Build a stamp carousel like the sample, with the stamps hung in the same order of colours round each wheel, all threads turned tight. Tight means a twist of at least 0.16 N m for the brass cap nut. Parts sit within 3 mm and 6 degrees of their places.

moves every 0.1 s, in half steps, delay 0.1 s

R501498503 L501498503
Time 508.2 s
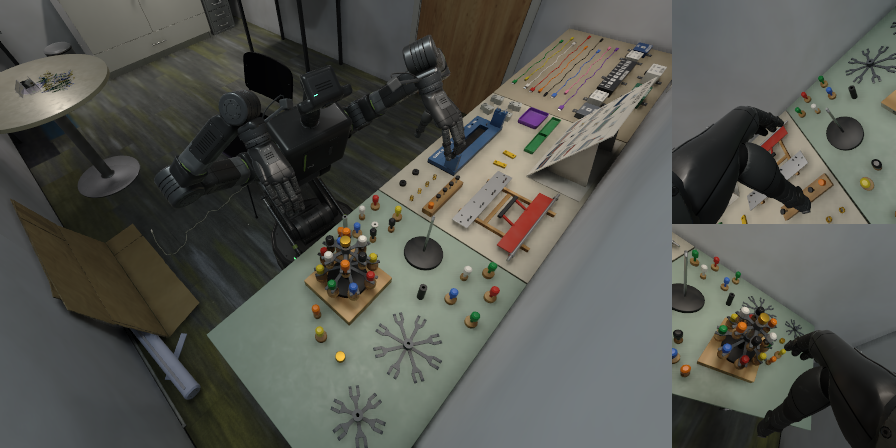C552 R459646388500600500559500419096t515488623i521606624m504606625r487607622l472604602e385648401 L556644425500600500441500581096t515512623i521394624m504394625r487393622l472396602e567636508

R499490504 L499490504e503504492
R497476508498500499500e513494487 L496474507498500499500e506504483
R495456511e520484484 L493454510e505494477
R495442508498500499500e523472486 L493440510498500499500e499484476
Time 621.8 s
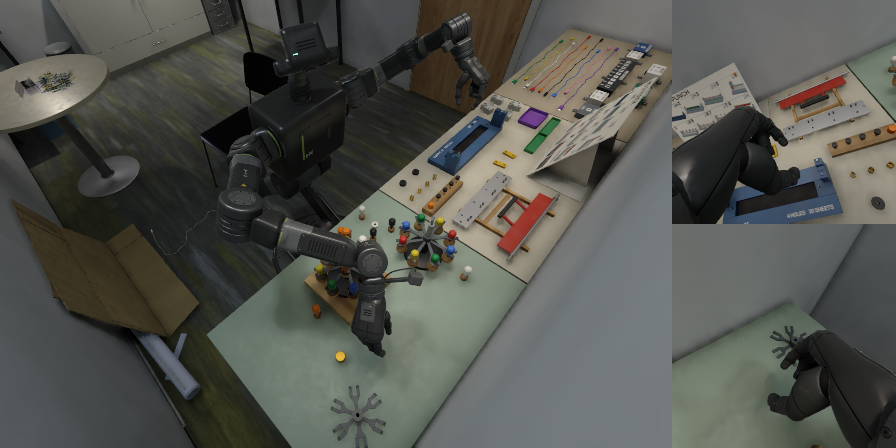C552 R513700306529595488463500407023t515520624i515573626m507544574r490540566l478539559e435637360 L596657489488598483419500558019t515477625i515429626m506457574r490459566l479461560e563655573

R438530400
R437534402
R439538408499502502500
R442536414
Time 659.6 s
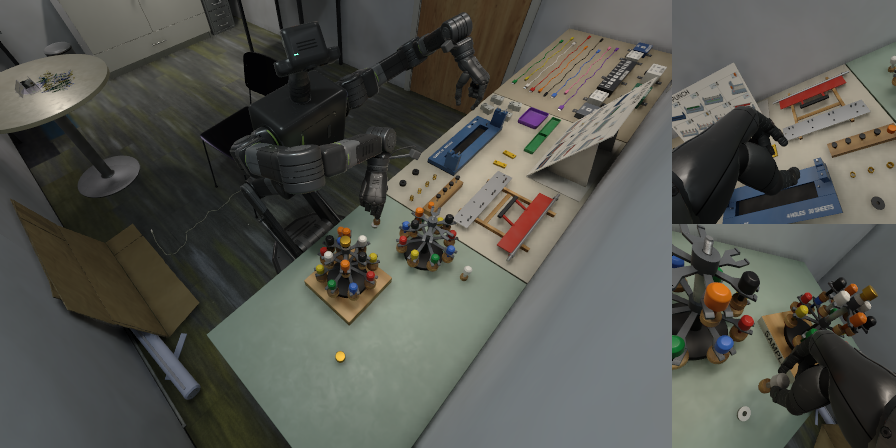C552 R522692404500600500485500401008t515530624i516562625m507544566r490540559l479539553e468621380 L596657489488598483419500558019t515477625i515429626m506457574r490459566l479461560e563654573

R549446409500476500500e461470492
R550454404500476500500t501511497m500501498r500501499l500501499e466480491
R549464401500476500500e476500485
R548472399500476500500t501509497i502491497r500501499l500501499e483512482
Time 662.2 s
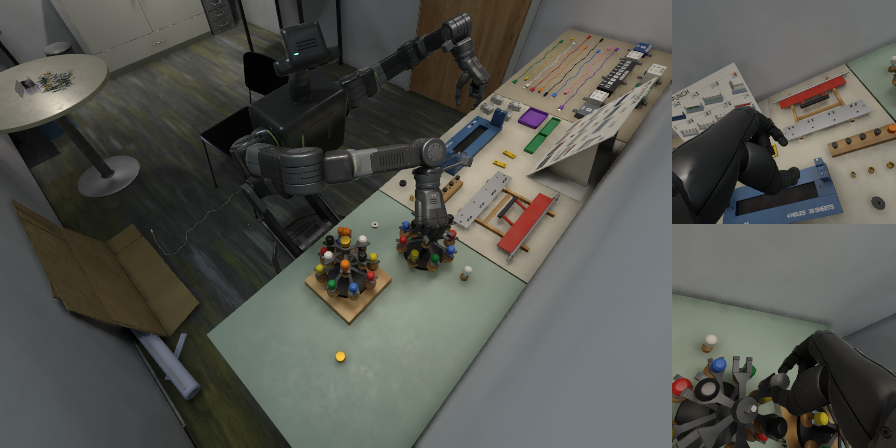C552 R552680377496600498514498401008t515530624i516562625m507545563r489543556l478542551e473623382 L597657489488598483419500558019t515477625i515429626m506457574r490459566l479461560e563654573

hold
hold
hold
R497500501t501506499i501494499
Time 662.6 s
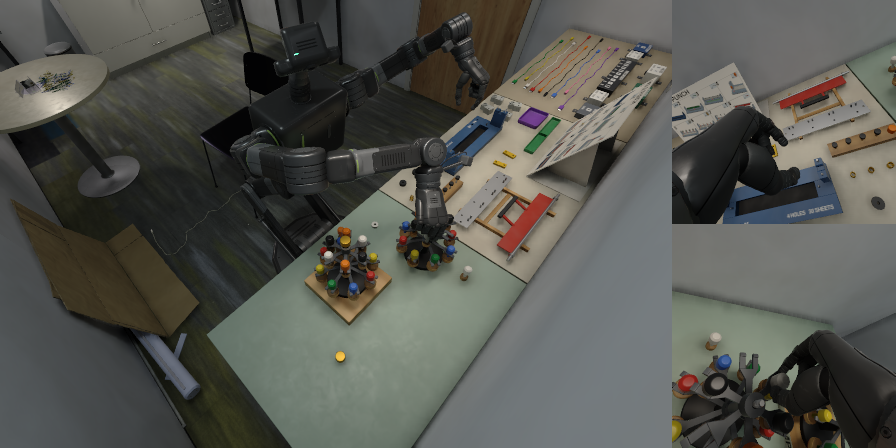C552 R552681378496600498514498401008t515530624i516562625m507545563r489543556l478542551e474623383 L596657489488598483419500558019t515477625i515429626m506457574r490459566l479461560e563654573

Rt500499500i500499500
Ri500501500
Rt500498500i500501500
Rt500498500i500502500
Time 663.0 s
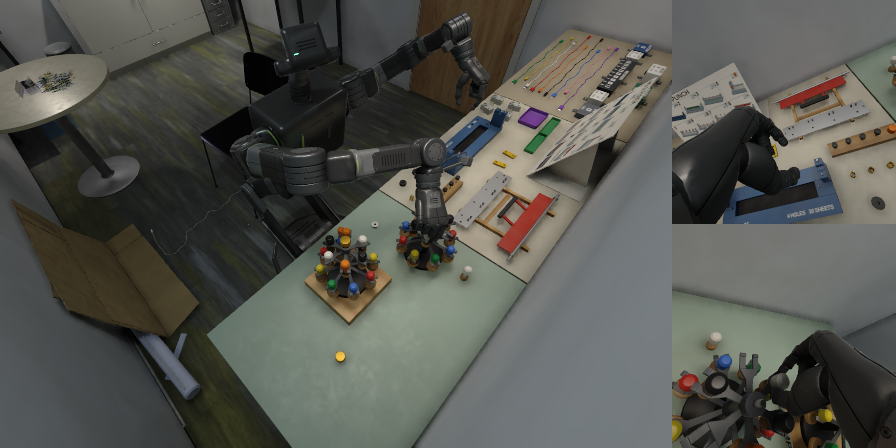C552 R552681378496600498514498401011t515528624i516564626m507545563r489543556l478542551e474623383 L596657489488598483419500558019t515477625i515429626m506457574r490459566l479461560e563654573

Rt500497500i500503500
Rt500495500i500506500m500498503r500499504l500499503
Rt500496500m500498507r500499503
Ri499504500m500499509r500498507l501498506
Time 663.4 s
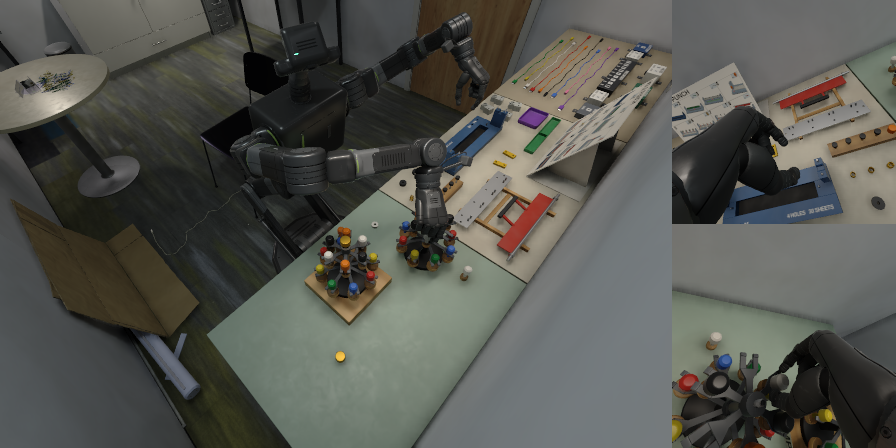C552 R552681378496600498514498401017t515524624i516569626m507543566r490542558l478541553e474623383 L596657489488598483419500558019t515477625i515429626m506457574r490459566l479461560e563654573

Rr500499504l501499503
Rm499501504
Rr500500502l500500502
Rm500500502
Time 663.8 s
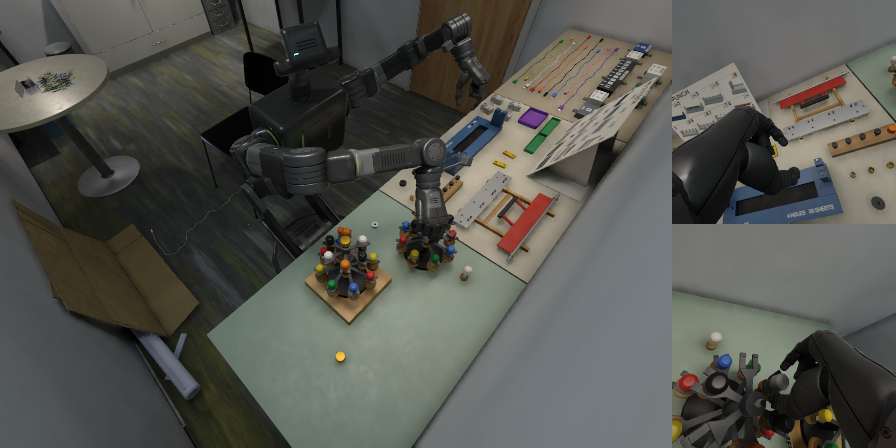C552 R552681378496600498514498401019t515523624i515571626m506543573r490541563l478540557e474623383 L596657489488598483419500558019t515477625i515429626m506457574r490459566l479461560e563654573

R496488500501502498500r500500502
R493470501503504499500m500500501r500500502l501500502
R475462509503512499500
R441468525503522499500r500500502
R411484538501530498500
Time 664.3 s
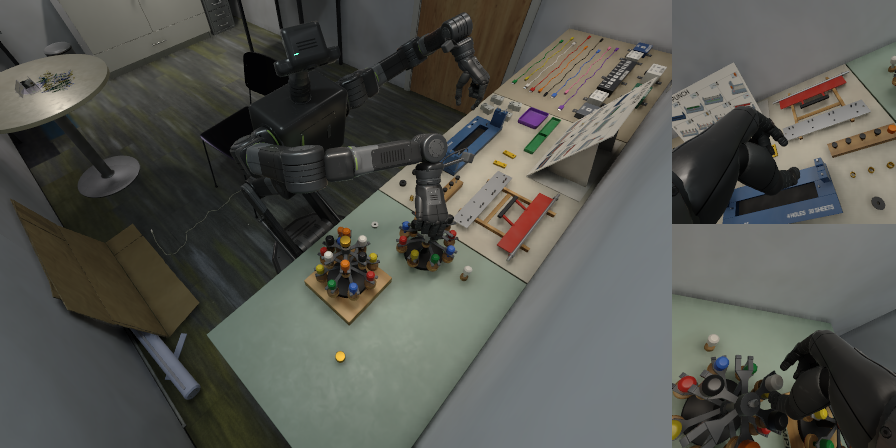C552 R548676380497600500507500400019t515523624i515571626m506543574r490541565l479539559e471620382 L597657489488598483419500558019t515477625i515429626m506457574r490459566l479461560e563654573

R396496546501534498500
R395506548500534500500e460462499
R395516548500536500500e461442518
R396524546500536500500e464442524
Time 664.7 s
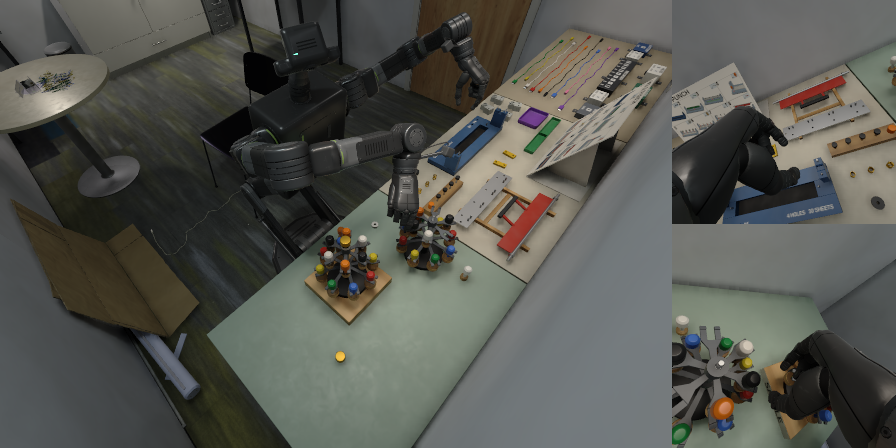C552 R531676388498600500488500401019t515523624i515571626m506543574r490541566l479539559e463613382 L596657489488598483419500558019t515477625i515429626m506457574r490459566l479461560e563655573

R395532543500536500500e471464512
R396536541502536501500e476484498
R396536541502536501500e479492493
R398540542501536498500e484494496
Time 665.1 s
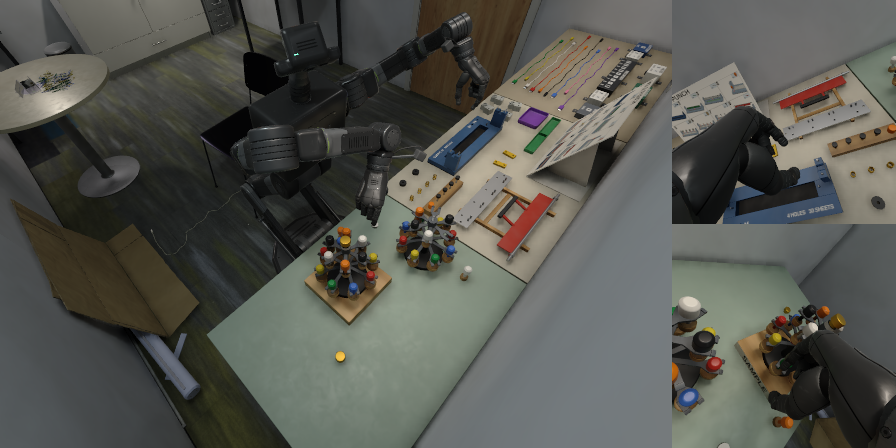C552 R512683396499600500465500406019t515523624i515571626m506543574r490541566l479539559e457608382 L596657489488598483419500558019t515477625i515429626m506457574r490459566l479461560e563654573

R401544544500536500500e490498497
R412552541500534500500e504506497
R426566535502528501500e518518496
R451568523502518501500e527522496
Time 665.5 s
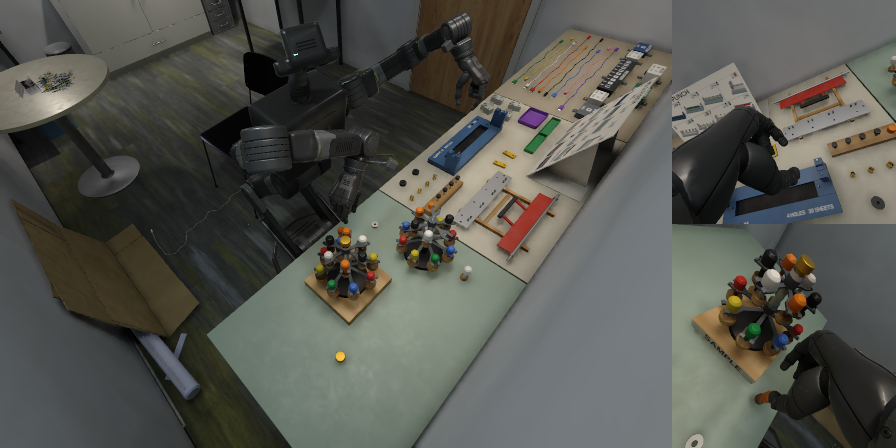C552 R493693405501600499443500418019t515523624i515571626m506543574r490541566l479539559e457608382 L596657489488598483419500558019t515477625i515429626m506457574r490459566l479461560e563654573

R475560512502510501500
R492540502
hold
hold
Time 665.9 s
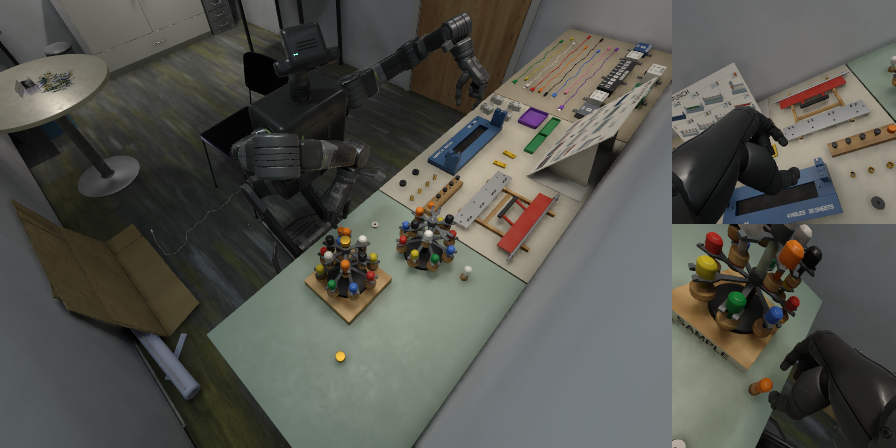C552 R490702406500600500440500420019t515523624i515571626m506543574r490541566l479539559e461612381 L596657489488598483419500558019t515477625i515429626m506457574r490459566l479461560e563654573

hold
R498518499
R498538499t500502500i500495499
R498550499t500504500i500493499
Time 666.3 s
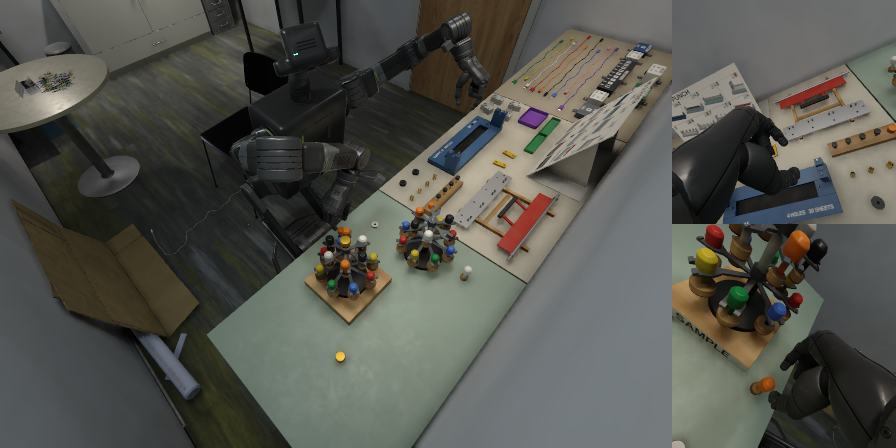C552 R490706406500600500440500420018t515523624i515570626m506543574r490541566l479539559e463614380 L596657489488598483419500558019t515477625i515429626m506457574r490459566l479461560e563654573

R498546499t500504500i500494500e525538491
R496530498t500504500i500496500e515530490
Rt500504500i500496500
hold
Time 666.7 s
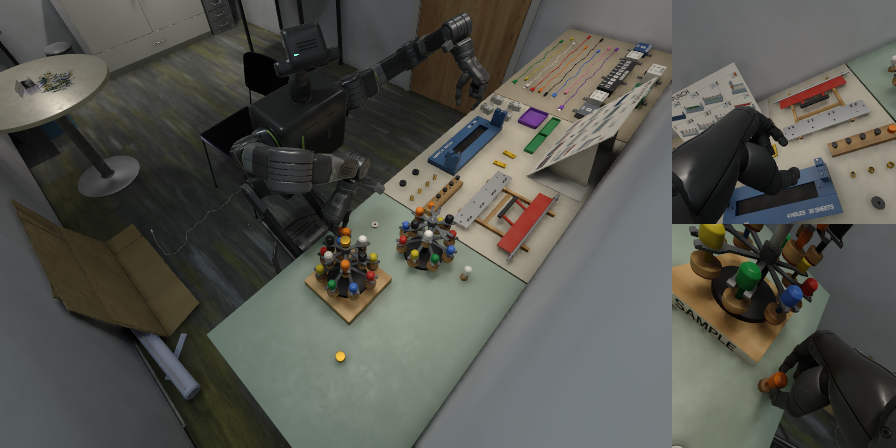C552 R489712406500600500440500420011t515528624i515564625m506543574r490541566l479539559e466620379 L596657489488598483419500558019t515477625i515429626m506457574r490459566l479461560e563655573

Rt500499500i500499500
Rt500503499i501496499r500500499
R499486502500498500500t500508498i501491498m500500497r500500497l500500498
R500464500t501512497i502489497
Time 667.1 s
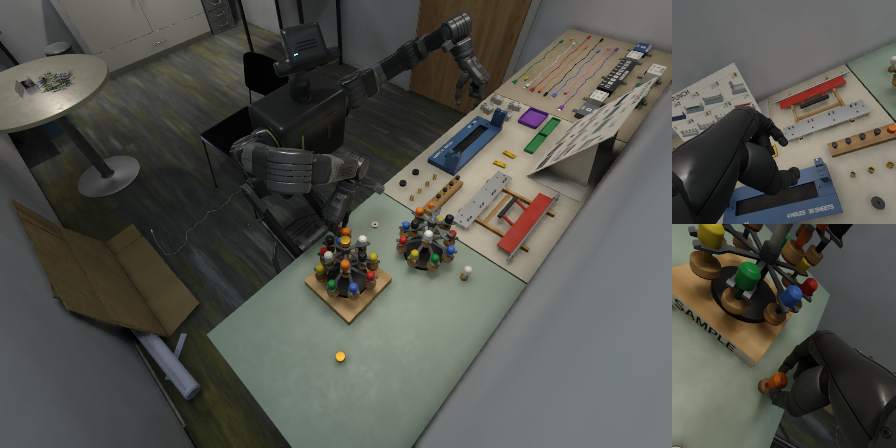C552 R490711406500600500440500420009t515529624i515562625m506543573r490541564l479540558e465619379 L596657489488598483419500558019t515477625i515429626m506457574r490459566l479461560e563655573

R506434497500494500500m500500497r500500497l501500497
R520410488500488500500t502512497i502489497m500500497r500500497
R540398481500480500500m500500497l501501498
R558400472500476500500m500500497r500500497l500500498
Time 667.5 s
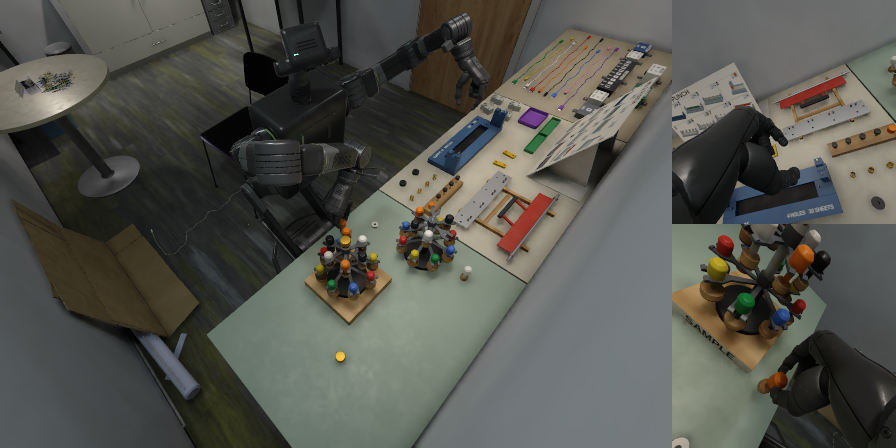C552 R494696404500600500446500416008t515529624i516562626m506543569r490541562l479540556e458612380 L596657489488598483419500558019t515477625i515429626m506457574r490459566l479461560e563654573

R570410463500474500500m500500497l500500498e478472511
R579420450500472500500m500500497r500501497l500500498e485468519
R585438435498470499500e491472520
R586458421498470499500m500500497r500501497l500501498e500490509
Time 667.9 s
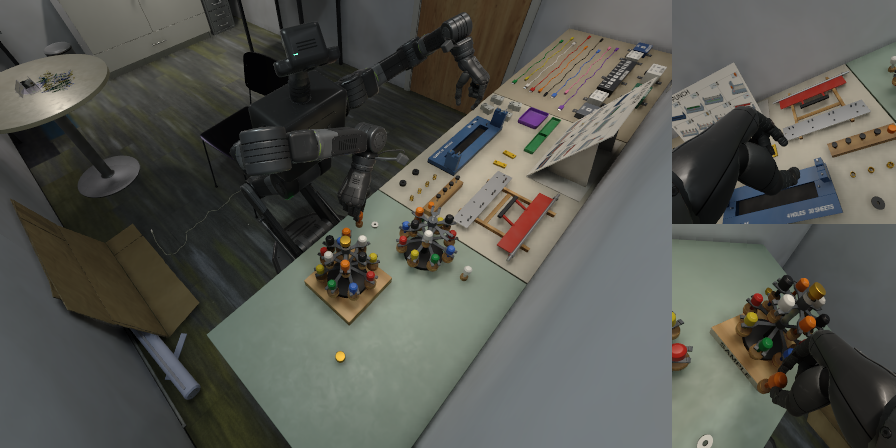C552 R511680394499600500465500407008t515529624i516562626m506543566r490541558l479540553e455606382 L596657489488598483419500558019t515477625i515429626m506457574r490459566l479461560e563654573

R585474414498470499500e508512493
R584482407499472497500e514522487
R586488408499472497500m500501499r500501499l500501499
R591492413499472497500
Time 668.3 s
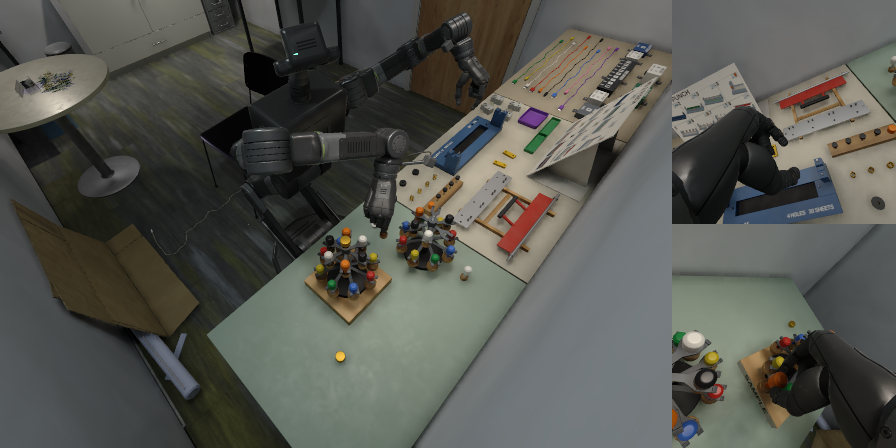C552 R525677379500600501480500402008t515529624i516562626m506544564r490542557l478541552e457609381 L596657489488598483419500558019t515477625i515429626m506457574r490459566l479461560e563654573

R596496427498470499500
R607500442499470497500
R614508462499470497500
R622514477499470497500
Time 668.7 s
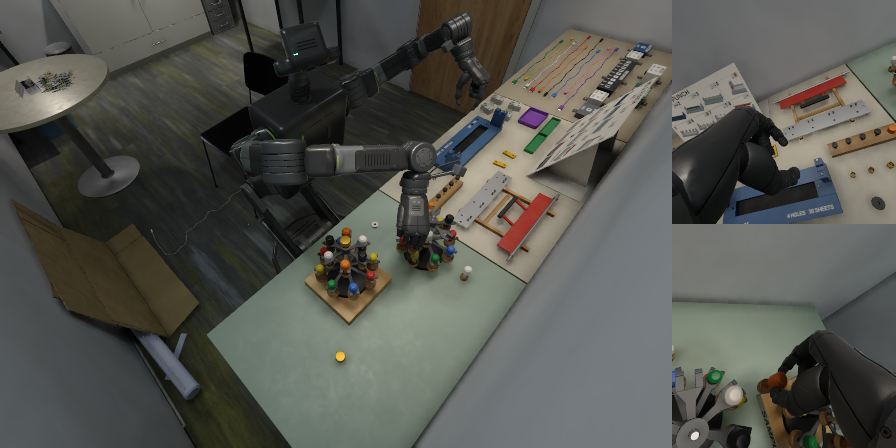C552 R545676367499600501499501400009t515529624i516562626m506544563r490542556l478542551e467617382 L596657489488598483419500558019t515477625i515429626m506457574r490459566l479461560e563654573

R613516497499474497500
R596514520500480496500
R569508537500488496500
R545504547e541528529
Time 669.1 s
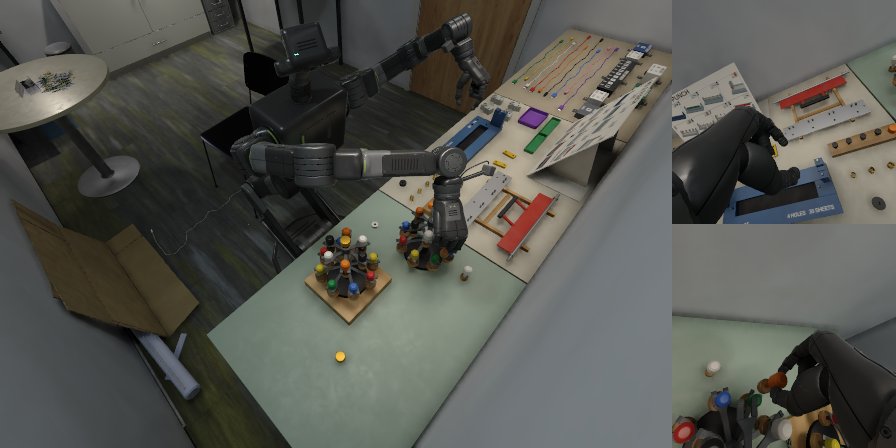C552 R564679369500600501513501401009t515529624i516562626m506544563r490542556l478542551e481625389 L597657489488598483419500558019t515477625i515429626m506457574r490459566l479461560e563654573

R523500537e528526515
R509502521e514516508
Re509506505
hold
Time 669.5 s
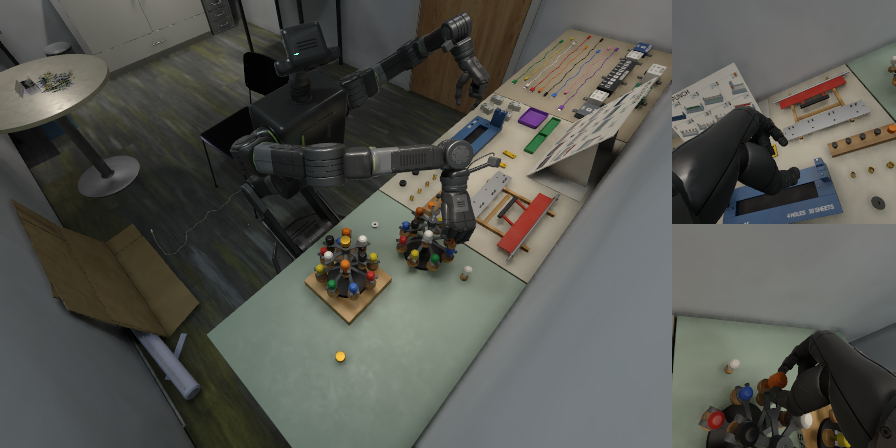C552 R568679373501600501514501401009t515529624i516562626m506544563r490542556l478542551e484628391 L596657489488598483419500558019t515477625i515429626m506457574r490459566l479461560e563655573

hold
R490498506498500499500
R484498512496500500500
R480498521
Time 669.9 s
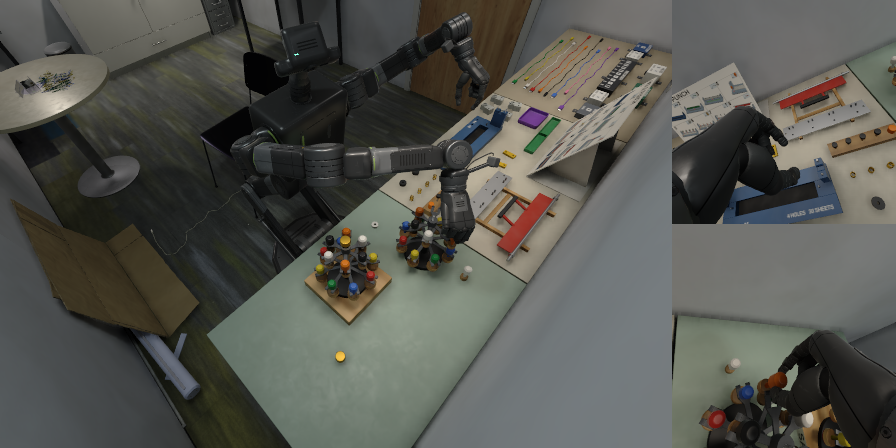C552 R567680374501600500514500401009t515529624i516562626m506544563r490542556l478542551e483627390 L596657489488598483419500558019t515477625i515429626m506457574r490459566l479461560e563654573

R478500524498500499500
R479504523
R482506517t503511497m500501499r500501499
R490504510
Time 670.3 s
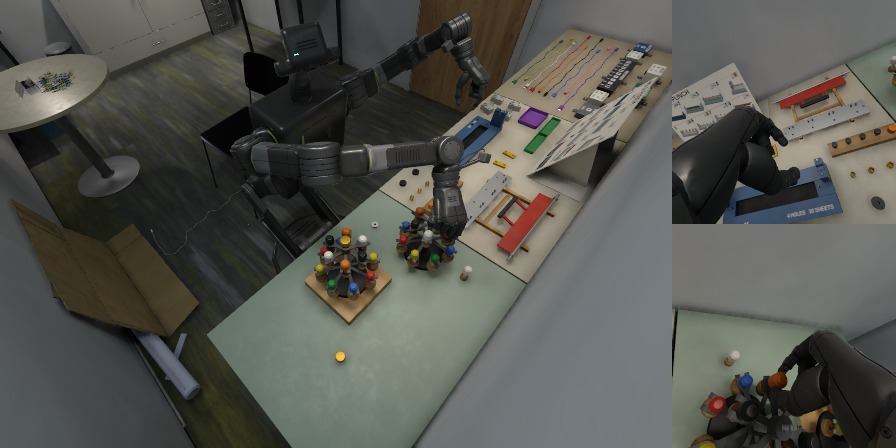C552 R563681379501600499514499401009t516529624i516562626m506545563r490542556l478542551e481625389 L596657489488598483419500558019t515477625i515429626m506457574r490459566l479461560e563654573

hold
R497498501
hold
hold
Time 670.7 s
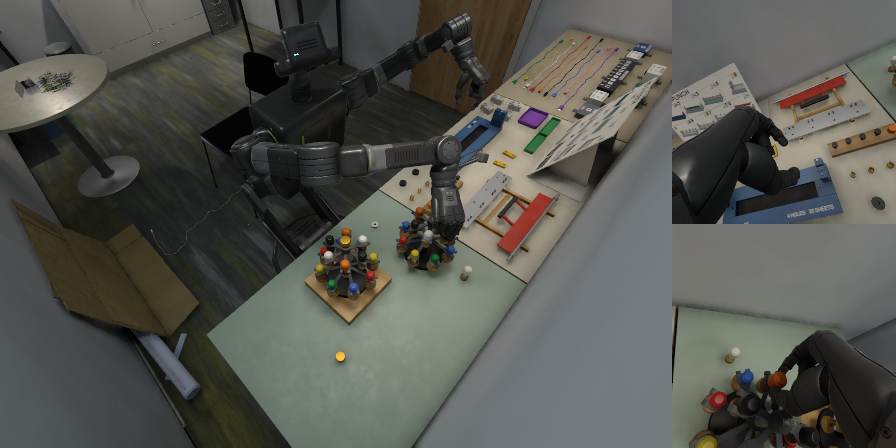C552 R563681379501600499514499401009t517529624i516562626m506545562r490543556l478542551e481625389 L596657489488598483419500558019t515477625i515429626m506457574r490459566l479461560e563654573

hold
R496500500t500506499i500494499
R496502503t499500500i500499500
R497502501t500499500i500501500
R497500501t500498500i500501500
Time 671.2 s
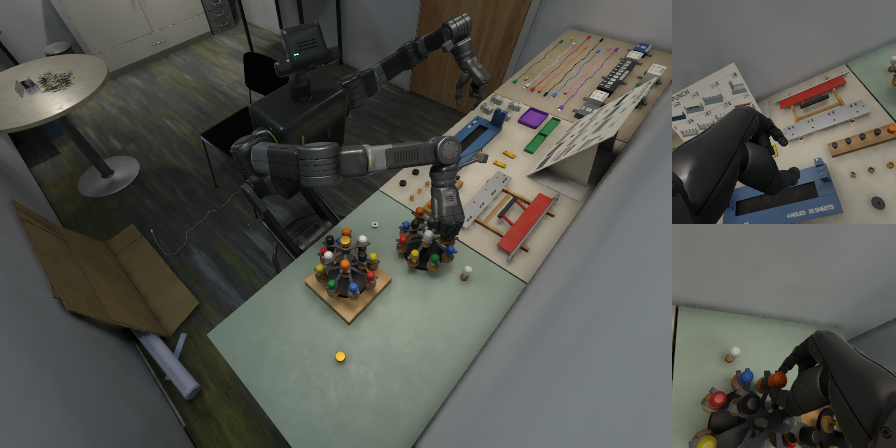C552 R563681379501600499514499401011t517528624i516563626m506545562r490543556l478542551e481625389 L596657489488598483419500558019t515477625i515429626m506457574r490459566l479461560e563654573

Rt500498500i500502500
Rt500497500i500503500
Rt500495500i500507499m500499504r500498504l501498502
Rt499497500m500500505r500499504l501498503
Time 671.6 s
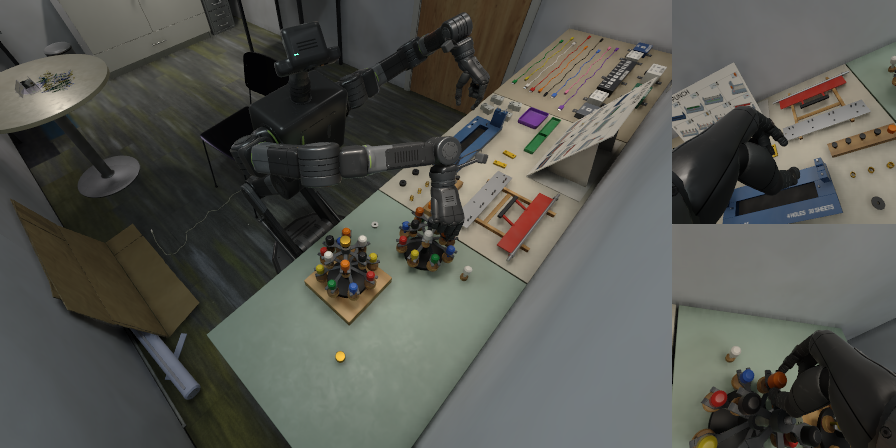C552 R563682379501600499514499401015t516526624i516566626m506545562r490543556l478542551e481625389 L596657489488598483419500558019t515477625i515429626m506457574r490459566l479461560e563654573

Rt499498500m500498508r500498507l501498506
Rm500499508
R494486499i499500500r500500504l500499503 L497502489
R490464497503498499500m500500504r500500502l500500502 L494510469499502502500
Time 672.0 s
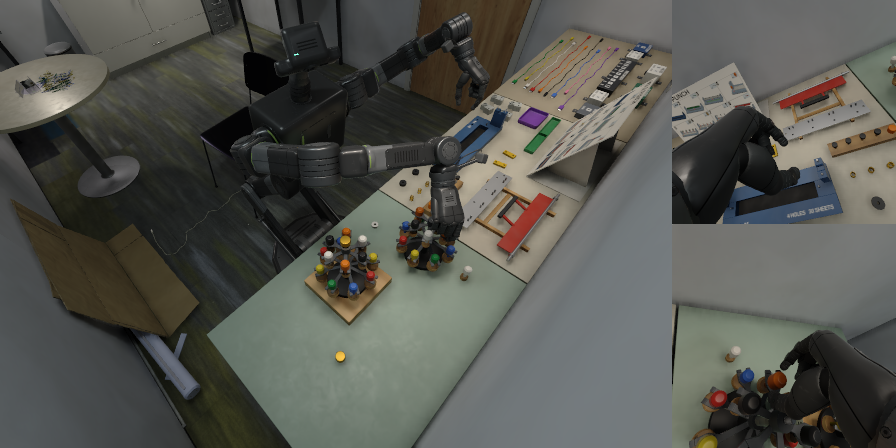C552 R563681379501600499514499401019t516523624i516571625m506543572r490541563l479539557e481625389 L596657489488598483419500558019t515477625i515429626m506457574r490459566l479461560e563654573

R466450491504494497500r500500502l500500502 L491520441496504503500
R429448480502490496500 L490530413496506503500
R398456470503486495500r500500502 L489536394496508503500
R384458467503484495500r500499501 L487540386495508504500
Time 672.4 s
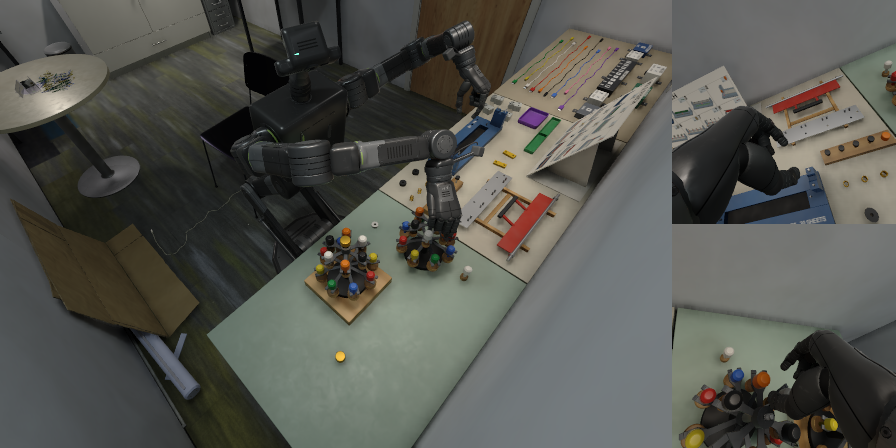C552 R555673377503600500518499402019t516523624i515571625m507543574r490541565l479539559e468618381 L596662477486597482420500561019t515477625i515429626m506457574r490459566l479461560e569652566

R379460467503484495500 L488542387494508503500
R378462468503484495500 L490542388494506503500
R378462468503484495500 L490542388494506503500e537490427
R379464467502484496500 L489542385494508506500
